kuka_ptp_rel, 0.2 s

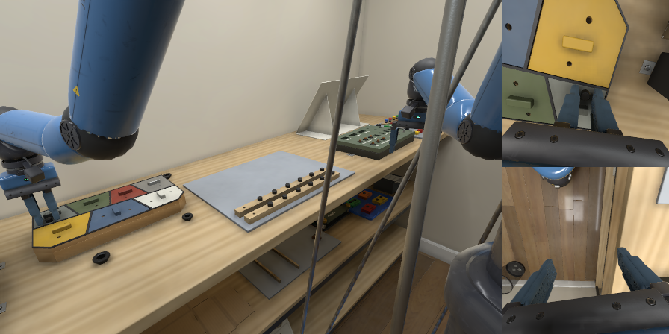R joints 20 9 103 0 -112 28, 456 -353 88, 0 0 -100, 74 67 0, 94. L joints 53 32 63 0 -95 -23, 404 649 57, 0 0 -100, -50 87 0, 21. Torso joints 778. Base. Camera -189 230 364, 92 -13 -38, -16 -98 -6

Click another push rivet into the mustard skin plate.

L: PTP_REL {A1 -0.03, A2 -0.07, A3 0.96, A4 0.00, A5 -0.89, A6 0.03}
